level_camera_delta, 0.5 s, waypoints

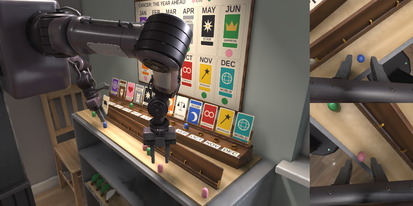R 6 481 691, 0 100 0, 100 0 0, 38. L -275 479 1061, 34 94 0, 0 0 -100, 38. Base. Camera 1428, -1 36 93, 100 2 0

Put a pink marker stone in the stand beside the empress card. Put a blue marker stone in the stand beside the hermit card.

R500530501500500500500 L498530500 B500500500
